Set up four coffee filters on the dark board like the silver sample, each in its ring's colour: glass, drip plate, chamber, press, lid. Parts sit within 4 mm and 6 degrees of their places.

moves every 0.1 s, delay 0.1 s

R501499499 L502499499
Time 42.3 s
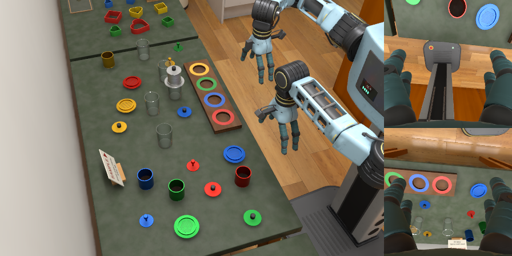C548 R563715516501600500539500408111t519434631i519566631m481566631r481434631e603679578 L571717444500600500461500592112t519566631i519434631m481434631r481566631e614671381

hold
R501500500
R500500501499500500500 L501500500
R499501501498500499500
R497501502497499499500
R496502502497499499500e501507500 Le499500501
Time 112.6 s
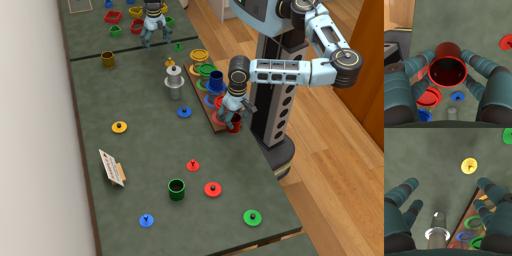C548 R465743592501600500583499556080t519452631i519548631m481548631r481452631e474675667 L542743485500600500418500442033t519524630i519475631m481474631r481525631e618683477

R433507511500495502500 L495483534501501500500
R434508511500495501500 L495483534501502500500
R434510511500495501500e495502483 L495483535
R434512510500495501500 L495484536501502500500e481497497
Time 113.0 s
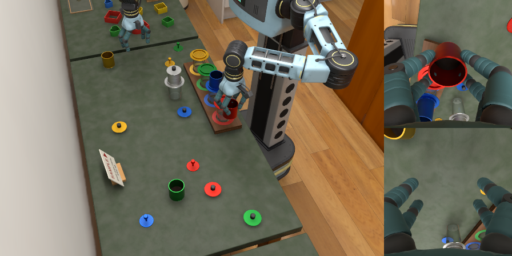C548 R442746595501600500579499561080t519452631i519548631m481548631r481452631e473676664 L540737496500600500417500444033t519524630i519475631m481474631r481525631e614683476

R434514510500496502500 L495486536
R438518509500496502500 L495491536500502500500
R443522508500496502500 L495498536
R456524507501496502500 L496504530
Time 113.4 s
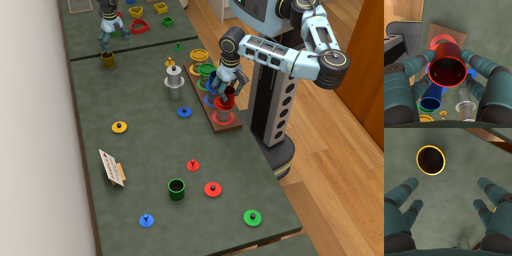C548 R421751598502600500576499565080t519452631i519548631m481548631r481452631e471679654 L538734508500600500416500445033t519524630i519475631m481474631r481525631e607683475

R472524504501496502500 L498509520501501500500
R486518502 L499509510
R495511500 L501506504
hold
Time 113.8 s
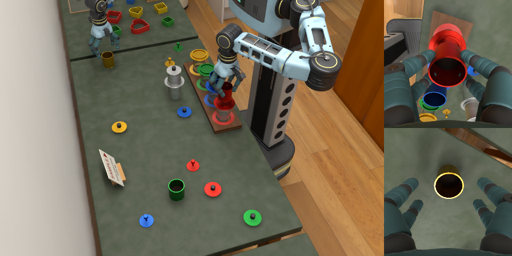C548 R413758599501600500574499568080t519452631i519548631m481548631r481452631e470683647 L537736513500600500416500446033t519524630i519475631m481474631r481525631e604684475

hold
hold
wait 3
R503499500 L501500499
hold
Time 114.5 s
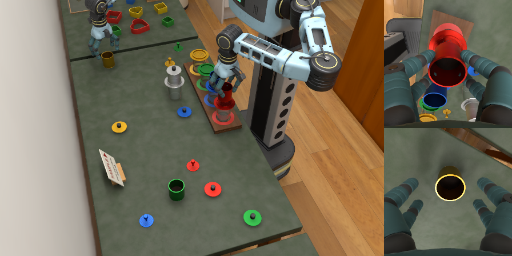C548 R413758599500600500574500568080t519452631i519548631m481548631r481452631e470683647 L537737513500600501416500446033t519524630i519475631m481474631r481525631e604684475

hold
hold
hold
L502504500t499489497i501519494m501520493r501481494
L502508500
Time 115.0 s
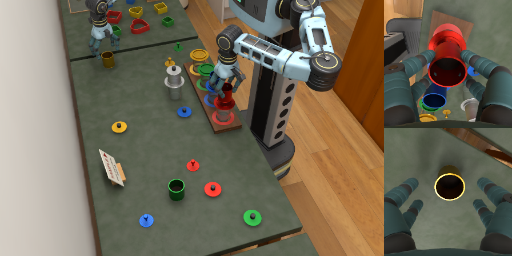C548 R414758599500600500574500568080t519452631i519548631m481548631r481452631e470683647 L537737513500600501416500446033t519524630i519475631m481474631r481525631e604684475

L502512500
L502513500
L502511500
L501508501
